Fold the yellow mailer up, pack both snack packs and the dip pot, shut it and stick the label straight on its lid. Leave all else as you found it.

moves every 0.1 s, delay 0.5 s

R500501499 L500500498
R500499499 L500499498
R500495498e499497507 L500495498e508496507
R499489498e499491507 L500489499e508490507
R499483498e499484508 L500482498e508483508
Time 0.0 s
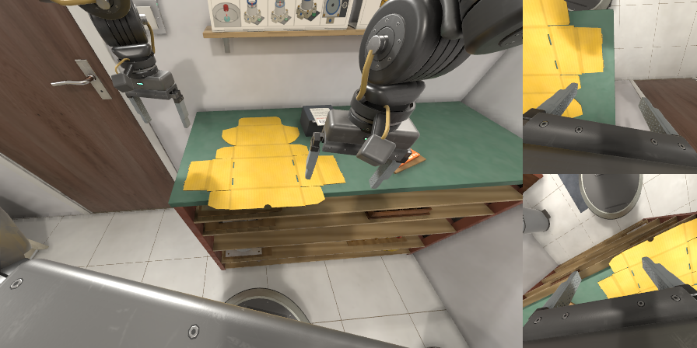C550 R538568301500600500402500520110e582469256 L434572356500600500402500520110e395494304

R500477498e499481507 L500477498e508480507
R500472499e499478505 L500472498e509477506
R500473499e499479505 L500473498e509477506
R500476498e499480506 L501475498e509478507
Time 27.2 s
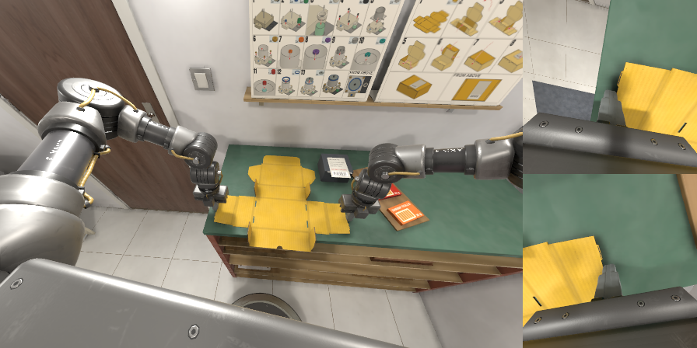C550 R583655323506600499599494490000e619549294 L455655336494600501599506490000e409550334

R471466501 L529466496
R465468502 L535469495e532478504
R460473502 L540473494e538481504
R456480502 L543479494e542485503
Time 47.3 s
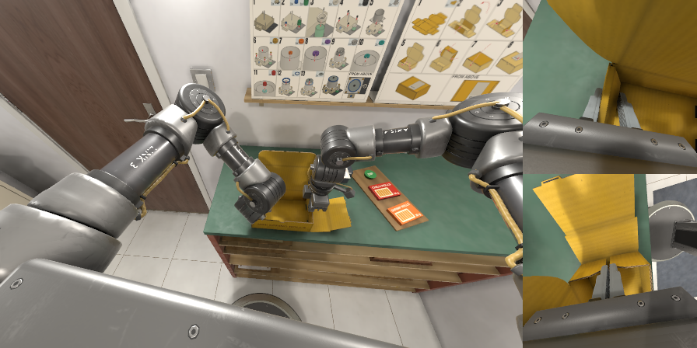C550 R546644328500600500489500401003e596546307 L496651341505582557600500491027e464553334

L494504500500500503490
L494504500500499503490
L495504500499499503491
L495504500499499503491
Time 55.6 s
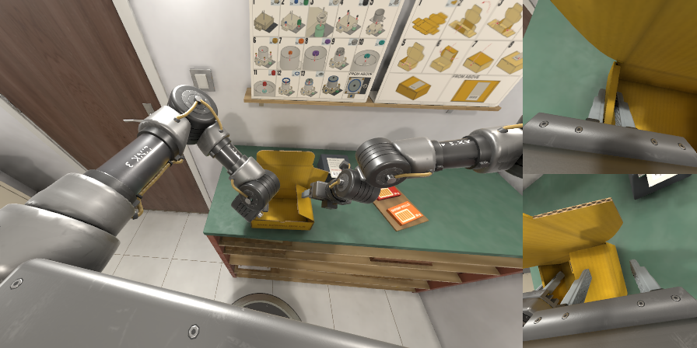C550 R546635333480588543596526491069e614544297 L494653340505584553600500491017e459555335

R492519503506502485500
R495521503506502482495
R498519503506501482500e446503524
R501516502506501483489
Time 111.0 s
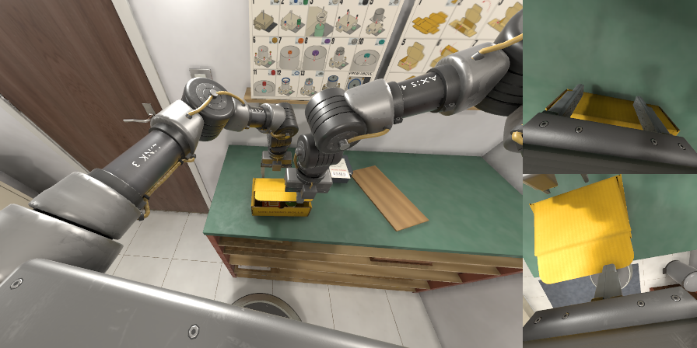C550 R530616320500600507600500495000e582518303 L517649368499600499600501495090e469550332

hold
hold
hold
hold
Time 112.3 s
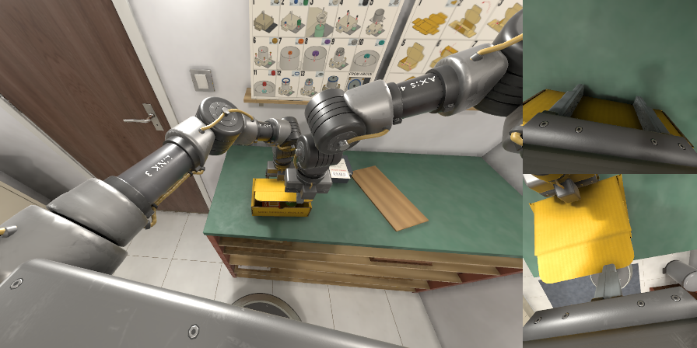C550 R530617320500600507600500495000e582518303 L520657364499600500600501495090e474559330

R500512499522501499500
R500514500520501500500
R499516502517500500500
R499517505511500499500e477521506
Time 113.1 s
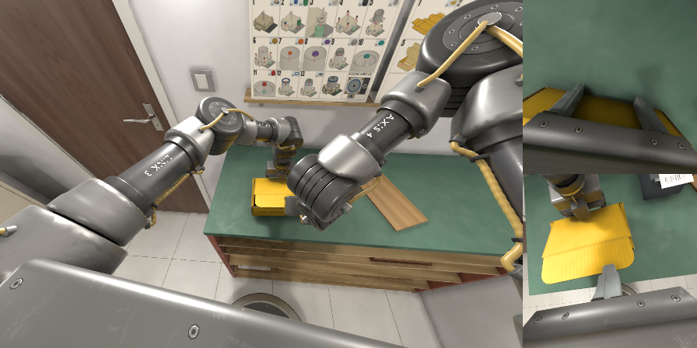C550 R530623318501586552600501497000e564520306 L520657365499600500600501498090e474559330

R501512510
R500511510
R500510511500500500500
R500509513
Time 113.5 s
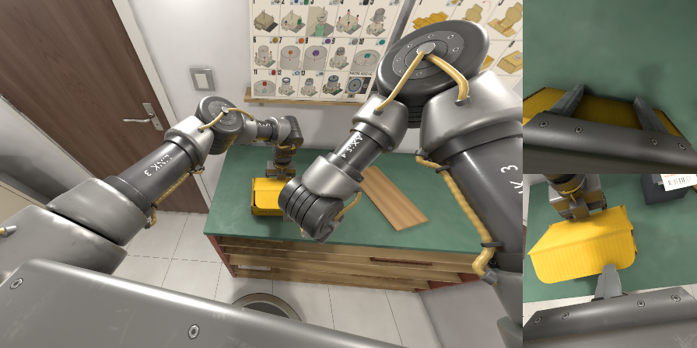C550 R530628321501582558600500498000e555526308 L520656364499600500600500498090e474558330

R501507512
R501504508
hold
hold
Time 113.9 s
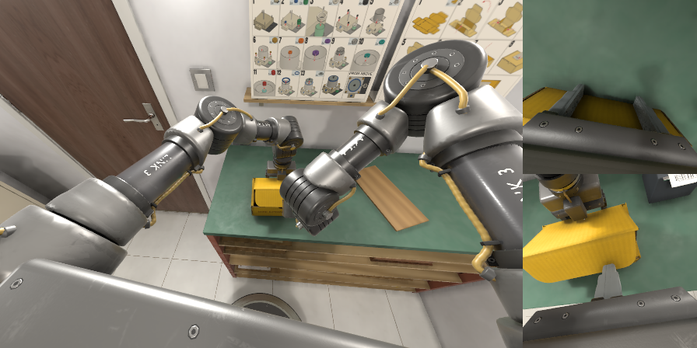C550 R529632325501583556600500497000e561531309 L520656364500600500600500498090e474558330

hold
hold
R500501501 L499502498504501500500
R500501503 L499501500508501500500
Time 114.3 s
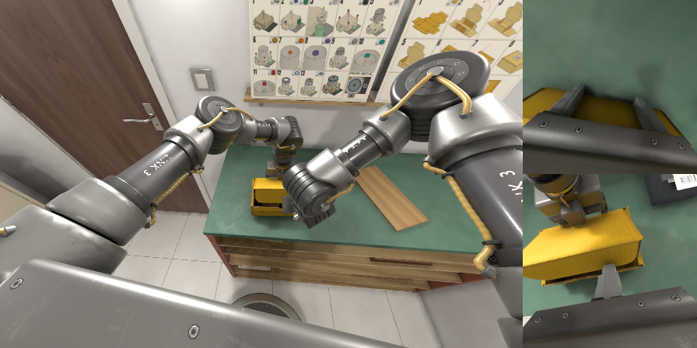C550 R530634329501583556600500498000e566534310 L520656364500600500600500497090e474558330

R499502502 L500501503511500500500
R499504499 L500501504513500500500
R499507495 L500501505515501499500
R500508493 L499502506516501500500
R501506489 L499502507517500500500
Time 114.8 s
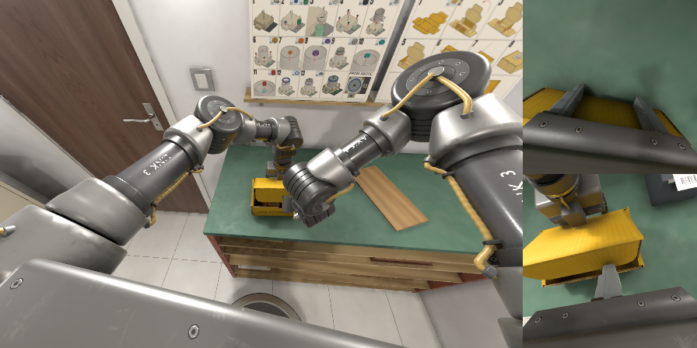C550 R530634329501583556600500498000e566534310 L520656365500600503600500497090e473558330

R500502485 L499502508517500500500
R500495476 L499502508517500500500
R500487468498500500500 L499502508517501500500
R503478466492500499500e507473494 L499502508517501500500
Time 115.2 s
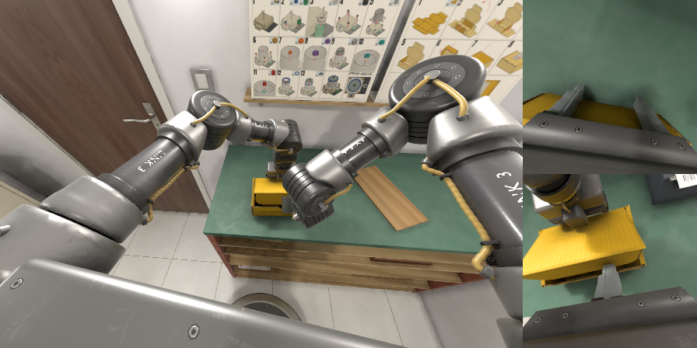C550 R529636329501583556600500498000e566535310 L520655367501598519600500497090e471556331

R506474470486501499500e533467492 L499502507515500500500e501516498
R505481481488501500500e538477494 L499503505e500517499
L499503503
L499496501497500501500
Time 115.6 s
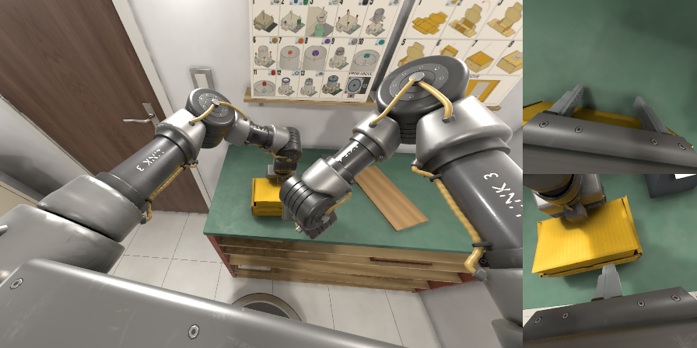C550 R530635322501583556600501497000e561535310 L520655371501592538600500497090e470555332

L498485499491500501500
L498467494486500501500
L499454487483500500500
L499447481482500500500e497463499
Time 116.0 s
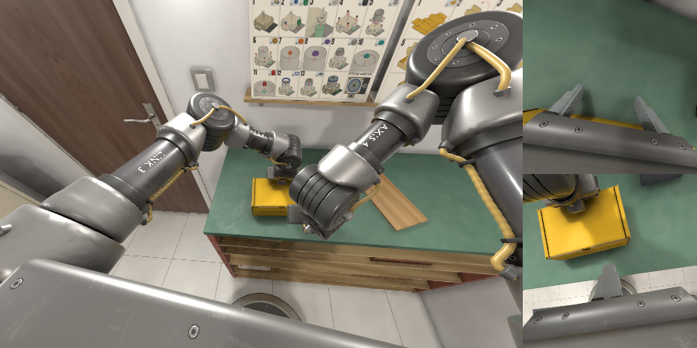C550 R531627313501590544600500497000e563524308 L521654373502586551600500497090e469557332

R500500497 L499447477481500500500e500464497
L499454469481500501500e501468495
L499463463482500501500e501476495
L499479471488500501500e503487496
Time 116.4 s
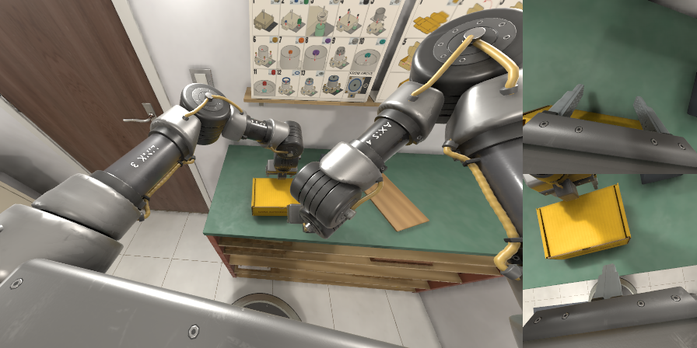C550 R531627313501590544600500497000e565523307 L520646372501592539600501497090e468553332

L499491485e503497498
Le506504499
hold
hold
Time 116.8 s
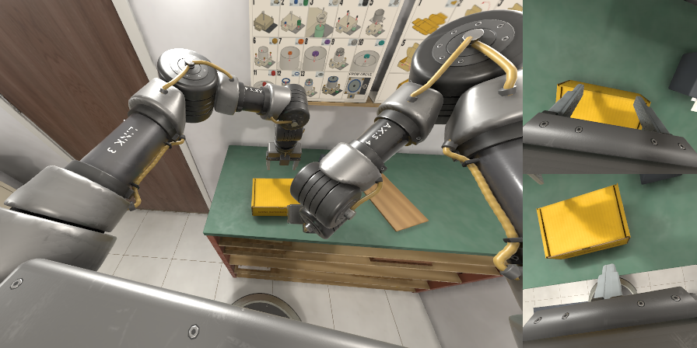C550 R531627313501590544600500497000e565523307 L520627363500599516600500497090e465538332

hold
L499500497
R499500496 L500500496
R500500496
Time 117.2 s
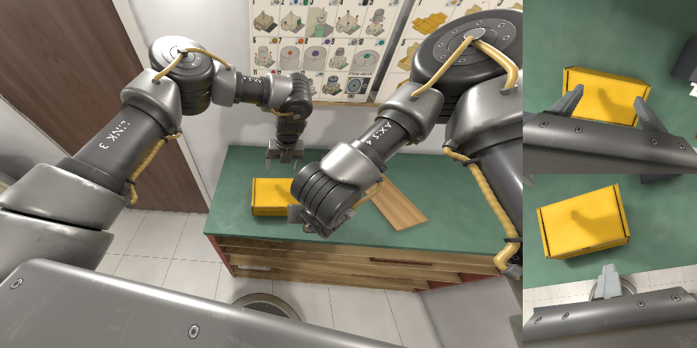C550 R531627313501590544600500497000e565523307 L520623358500600509600500497090e464533331

hold
L499501498
hold
hold
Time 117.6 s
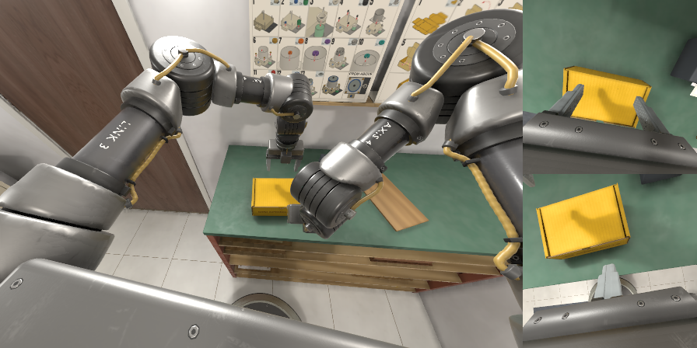C550 R531627313501590544600500497000e565523307 L520623358500600509600501497090e464533331

R512497507499503510510e563504496 L493493505496499499460
R526493517497507520507e616512484 L488485512492498499460
R538491524496510526509e646523467 L489484514492498499460
R542492526496511528500e644534448 L497492506
R543492527497511530508 L499498499499500500460
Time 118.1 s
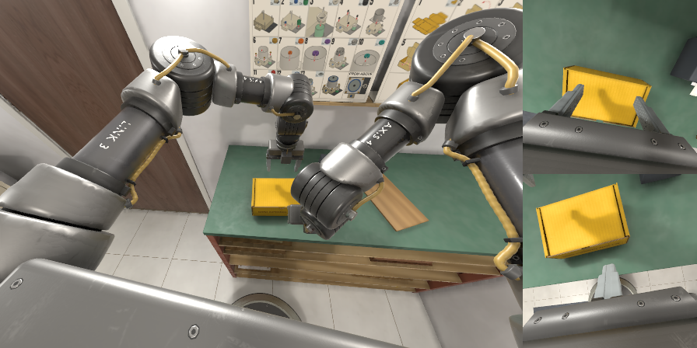C550 R532627312501590544600500497000e564523307 L520623358500600509600501497090e464533331

R544492528497512532500 L498500496500500500460
R546494529496513534504 L496500496500500500460
R550498530496514536500 L497500497500500500464
R552502530496514538505 L499501498
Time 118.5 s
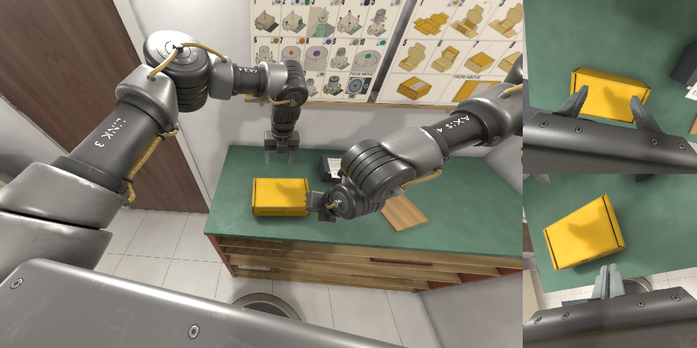C550 R542624319483590541596524487006e596526301 L517618362501600500600499499068e463532331

R554505529496514538500e525540455
R554507529496514538504e513536470
R552510529496514537500
R546515529496513533505
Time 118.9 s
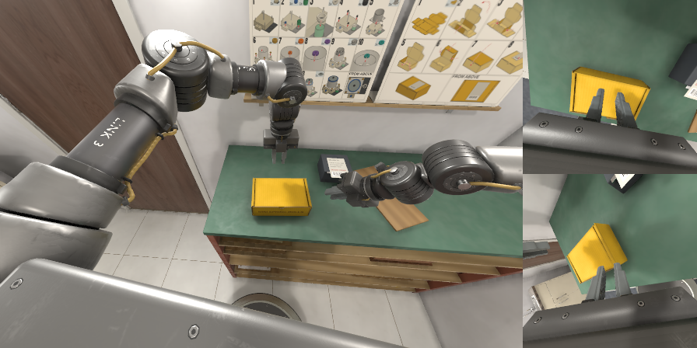C550 R558622330454578541574560470016e639543274 L516618362501600500600499498014e463531332

R535526531497510525500
R523531530498506517500
R510523519499503508500
hold
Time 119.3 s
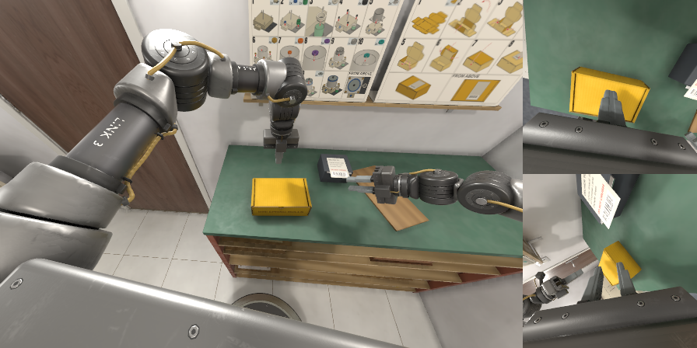C550 R579624342429551549530584455025e651558253 L516618362501600500600499498000e462531331

R498501500500501500500
R498499498
hold
hold
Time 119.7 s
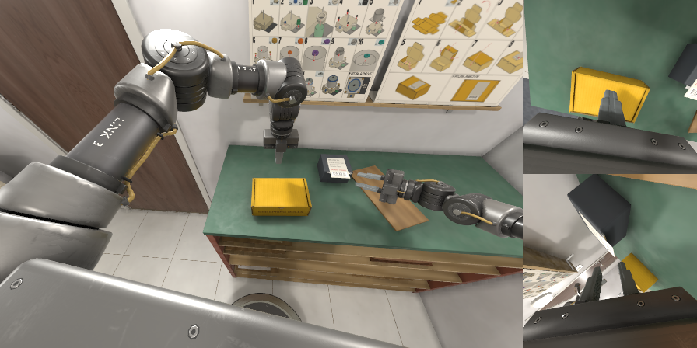C550 R592633353422529556497587450030e648574254 L516618362501600500600499498000e462531331

R499501500 L499502499
R499500501 L498502499
hold
hold
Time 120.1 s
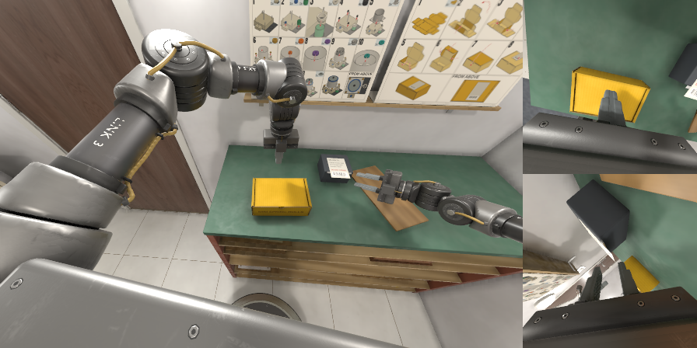C550 R593634354423529556496587450030e647576256 L516618362501600500600499498000e463531332

L499501498
hold
hold
R492503503
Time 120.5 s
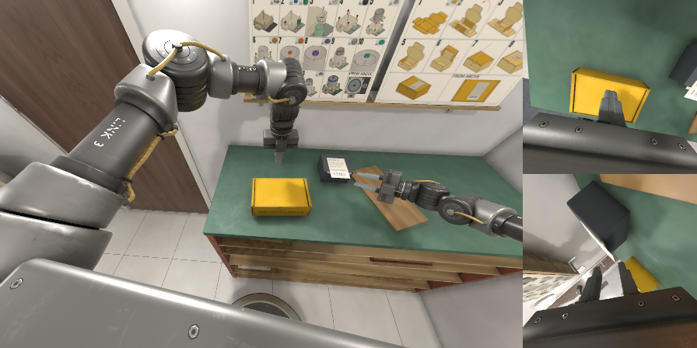C550 R593634355423529556496587450030e647576256 L516618363501600500600499498000e462531331

R481507511
R475509515
R478508514
R484506510
R488504506500500500470
R492501504
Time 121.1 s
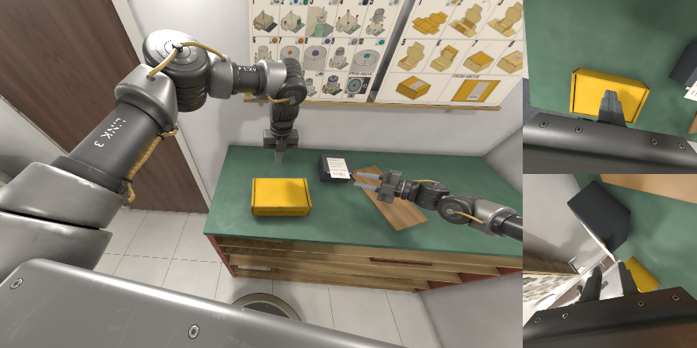C550 R592634355423529556496587450030e646577257 L516618363501600500600499498000e462532331

R496496502 L499501497
R499494501
hold
R499496501
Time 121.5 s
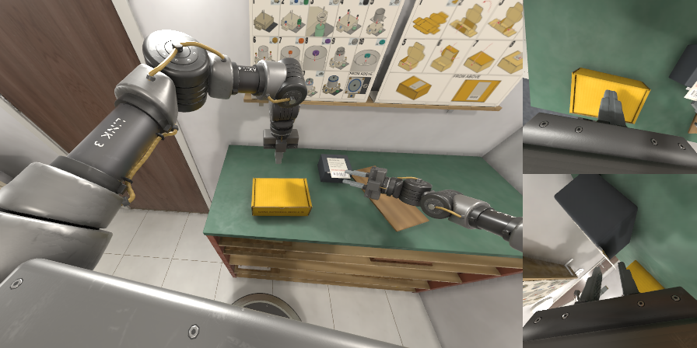C550 R584637361422529556496587450030e642580263 L516618363501600500600499498000e463531331

R499494500
R499484503
R499473507
R499467510
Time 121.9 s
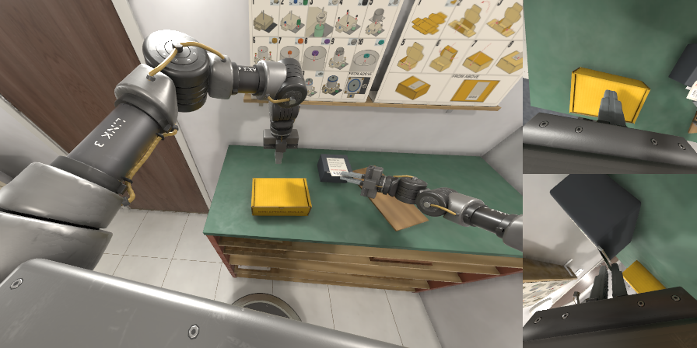C550 R582636363422529556496587450003e641580265 L516618363501600500600499498000e463532332

R500465512e496483513
R489468504501500500500e497484511
R469473490502499500500
R453482477502498500500
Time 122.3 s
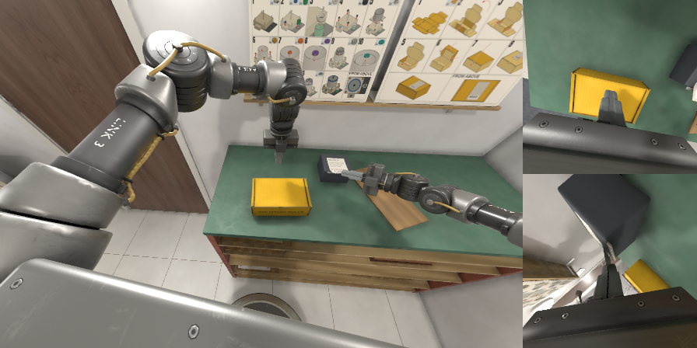C550 R582633363422529556496586450000e642578264 L516618363501600500600499498000e462532331

R446490472502498500500
R445497471502498500500
R444500471502498500500
R444501472502498500500e488510515
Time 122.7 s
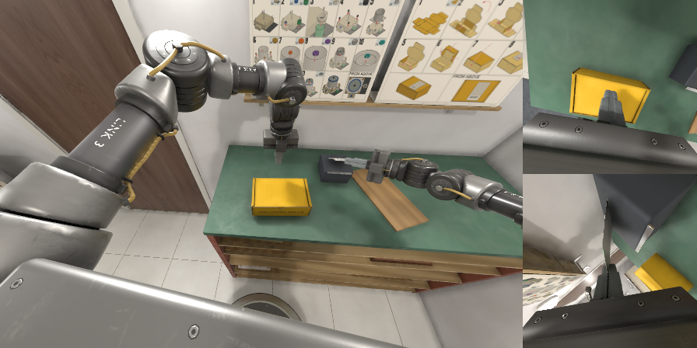C550 R581620367423529556496587450000e643571266 L516618363501600500600499498000e463532331

R445503472502499501500e485512518
R445504472503498501500
R445507471
R445509472502498500500
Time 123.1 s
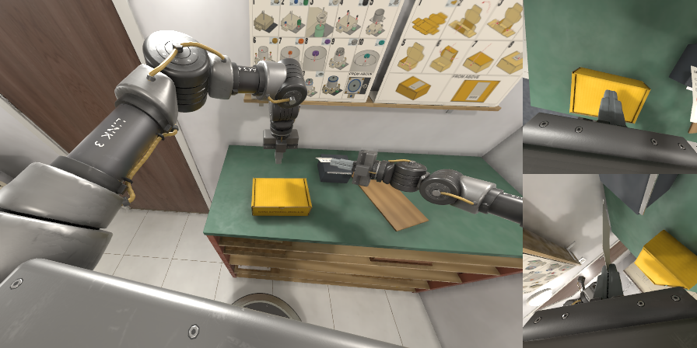C550 R562615359421527555497588453000e644570265 L516618363501600500600499498000e463532331

R445511472502498500500
R459510479e477519518
R479506488e487508511
R495502496501500500500
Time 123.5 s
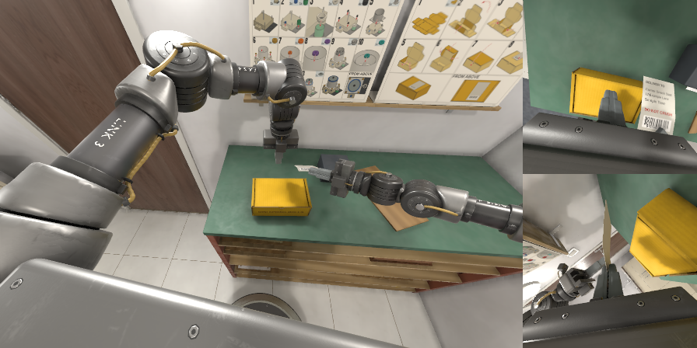C550 R540616348420525555498589455000e640575269 L516618363501600500600499498000e463532331

R500500498
hold
R499502498 L500502496500500501515
R498510496500500499500 L504507492
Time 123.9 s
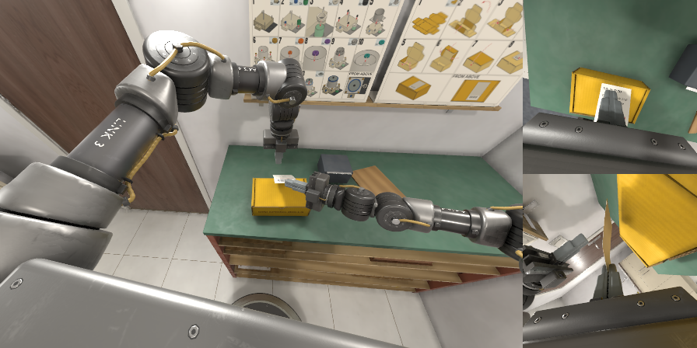C550 R520619339419524553499590457000e632584276 L516618363501600500600499498000e463532331

R497518493 L508512488500500501530
R499521491 L507517486
R500522491 L503520487
R500521491 L499522488
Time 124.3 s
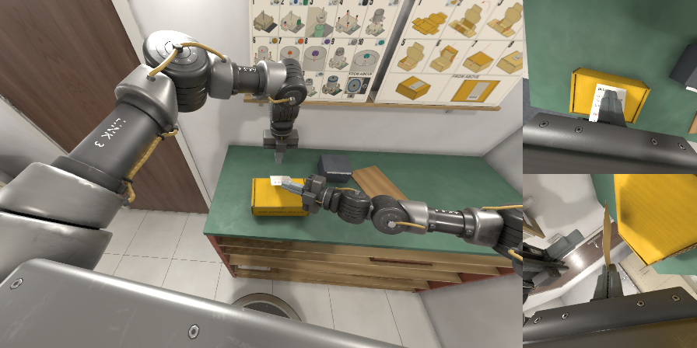C550 R518620338419524553499591458000e631584277 L516618363501600500600499498000e462532331

R499521491 L498524488
R499519492 L498525488
R500516494 L499525490
R500513495 L500522492
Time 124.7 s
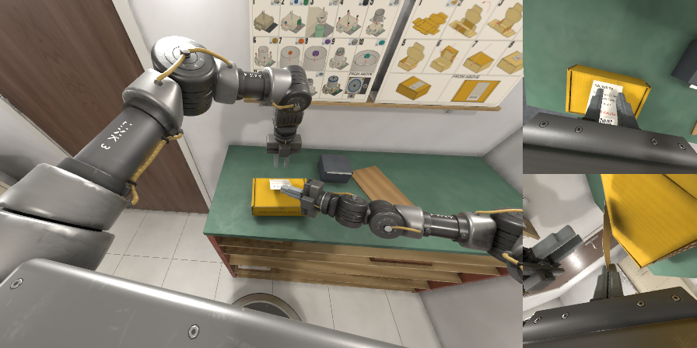C550 R518625336419525553500591458000e630588275 L519622360500600500600500498030e465534331

R500508496e495502504 L500520494
R499504497 L499518496
R499501498500500500514 L498516498
R499498498 L498510498
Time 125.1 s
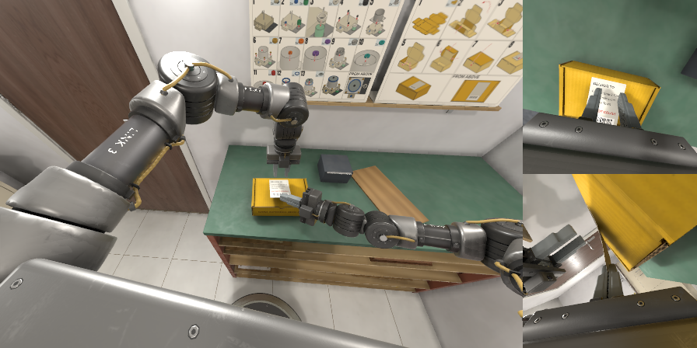C550 R518633333419524553500591458000e629593273 L519631356500600500600500498030e465540332

R500495499500500500516 L499505498
hold
R500499498
hold
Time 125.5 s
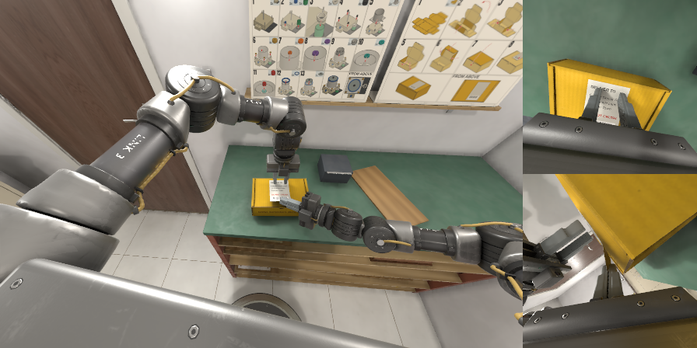C550 R518636332419524553500591458000e628595272 L519639354500600500600500498030e465545333

hold
hold
R500500497
R503496484
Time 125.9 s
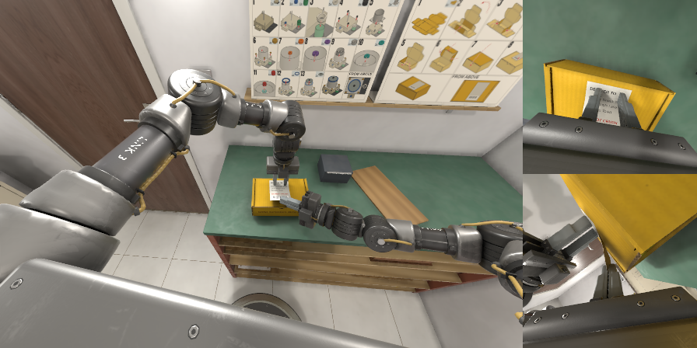C550 R518635333419524554499591458000e629594273 L519640354500600500600500498030e465546333

R509492471500500500514 L499503498
R524487466 L499496494
R539483470500500500533 L499490488
R550481477e537468464 L499489479
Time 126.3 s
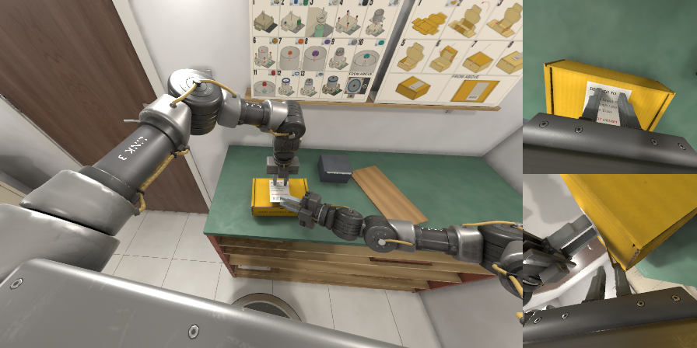C550 R518635332419524553500591458016e629594273 L519640354500600501600500498030e465546333

R549483484e531467467 L499496473e499497499
R533489492e519476480 L499509476
R514497497 L498517487
L498515495
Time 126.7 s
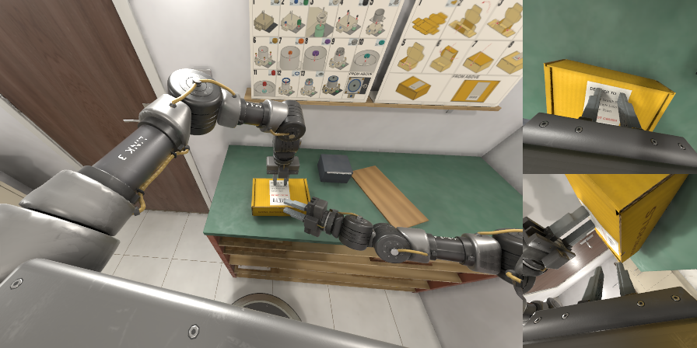C550 R522632324419525554500591458030e635593266 L519640354500600500600500498030e465546333

L499505498
L499496494
L499489488
L499488479
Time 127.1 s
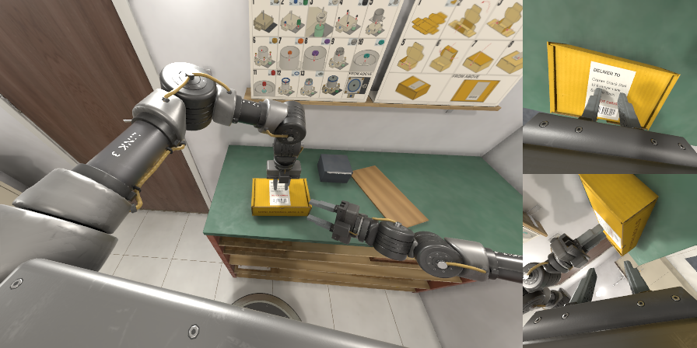C550 R539625317419525554500591458050e647582253 L519638346500600500600500498030e463544334

L499496473
R499500498 L499509477
L499518487
L499515495
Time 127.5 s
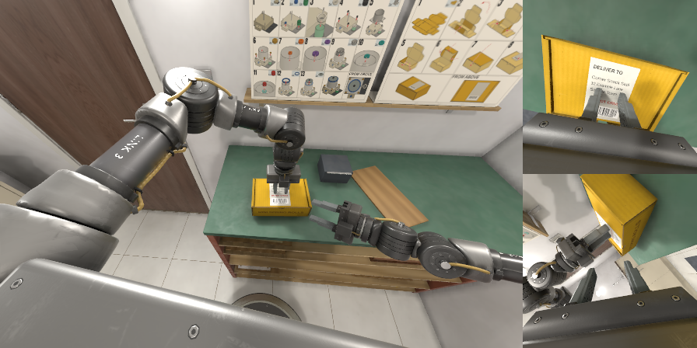C550 R540626317419525553500591458050e647582252 L519641344500600500600500498030e463546334

L499502498500500500514
L496481500e498485499
L491460503500500500527e493463497
L479450510500500500500e479455498
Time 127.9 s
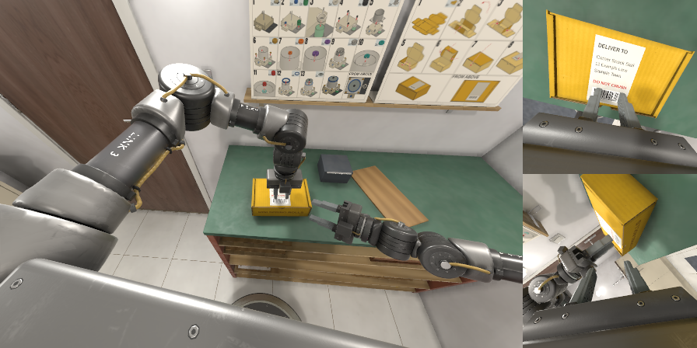C550 R540625317419525553500591458050e647582252 L519639336500600500600500498030e462545334

L467455515500500500513
L459459520
L461466520
L474479513
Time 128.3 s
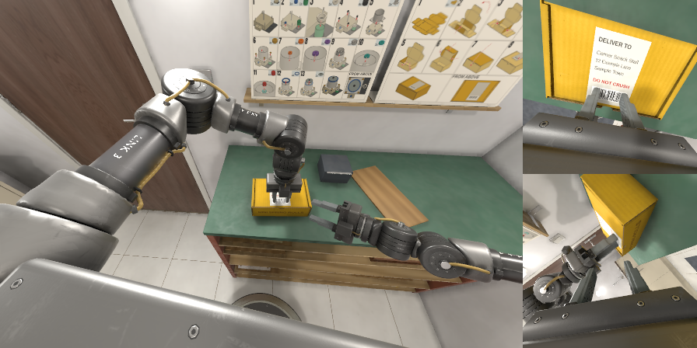C550 R540625317419525553500591458050e647582252 L518639335500600500600500498044e462545334

hold
hold
hold
hold
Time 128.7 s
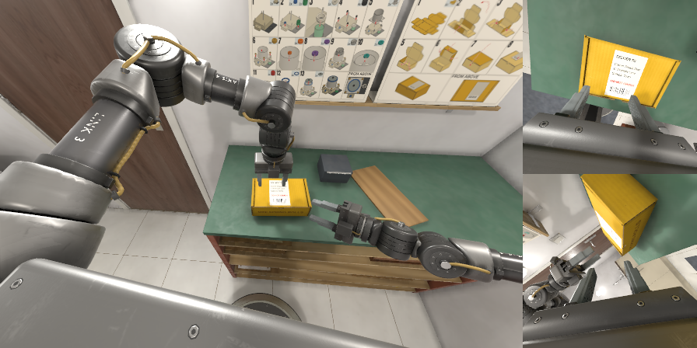C550 R540625317419525553500591458050e647582252 L507621341500600501600500498070e450528334

hold
hold
R499501498 L499500498
hold
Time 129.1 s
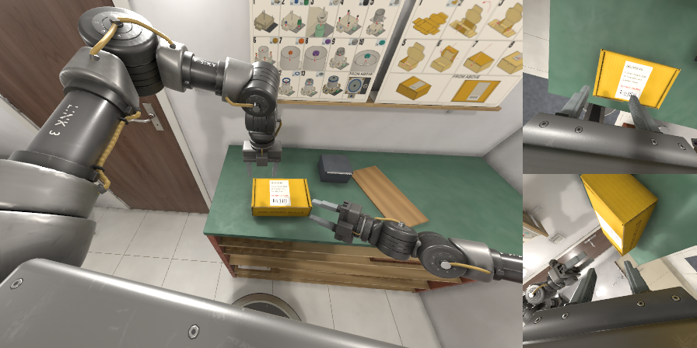C550 R540625317419525553500591458050e647582252 L501615345500600500600500498070e443525333

hold
hold
L499501498
hold
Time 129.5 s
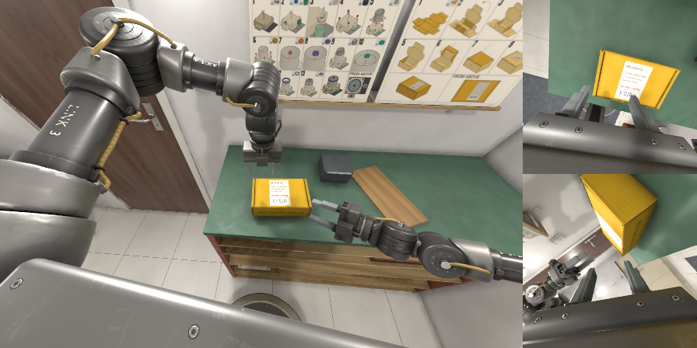C550 R540625317419525553500591458050e647582252 L501615345500600500600500498070e444525333

hold
hold
hold
hold
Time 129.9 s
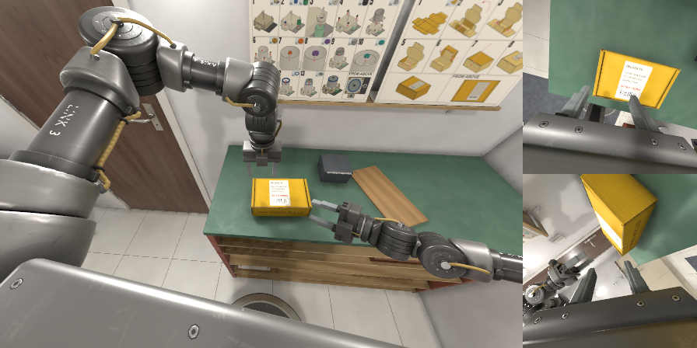C550 R540625317419525553500591458050e647582252 L501615345500600500600500498070e443525333

hold
hold
hold
hold
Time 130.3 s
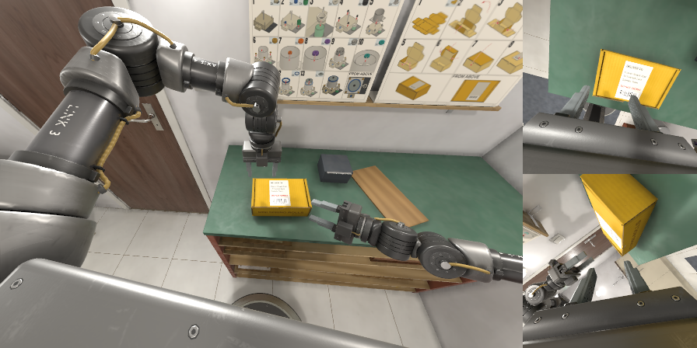C550 R540625317419525553500591458050e647582252 L501615345500600500600500498070e443525333

hold
hold
hold
hold
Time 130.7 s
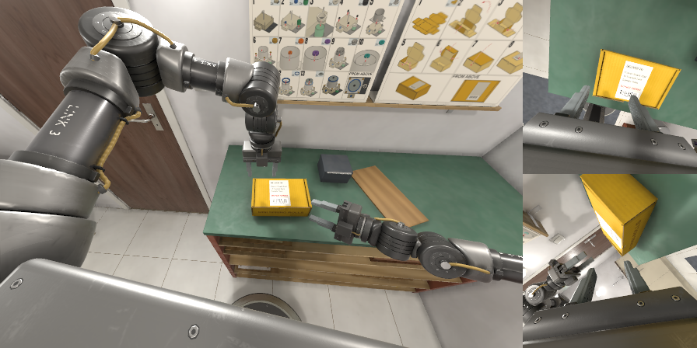C550 R540625317419525553500591458050e647582252 L501615345500600500600500498070e443525333

done
